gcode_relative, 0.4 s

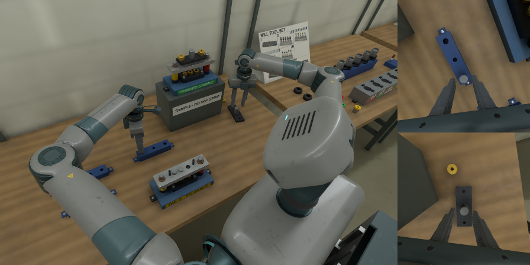R 576 -532 72, 0 -1 -100, -59 -81 1, 42. L 655 6 79, 0 0 -100, -87 49 0, 41. Base. Camera 29 303 862, 48 -49 -72, -68 -73 5

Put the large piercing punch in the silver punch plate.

T2 G91 G1 X0.6 Y-0.1 Z-15.9
